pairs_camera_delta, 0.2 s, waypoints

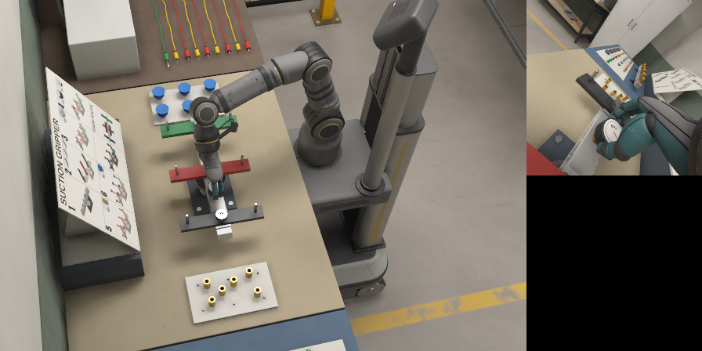R -125 30 1848, -4 57 82, 18 81 -55, 34, tips 13 16 104, 20 63 105, 6 64 105. Base. Camera 2491, 5 -57 -82

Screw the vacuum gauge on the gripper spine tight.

position x=+0 y=-1 z=+0 rotation rx=-1.2 ry=+15.6 rz=+22.6 grip=-14 thumb thumb_x=+2 thumb_y=+25 thumb_z=-7 index index_x=-2 index_y=-13 index_z=-2 middle middle_x=+0 middle_y=-14 middle_z=-4 | base forward=+0 left=-1 turn_left=+0.0
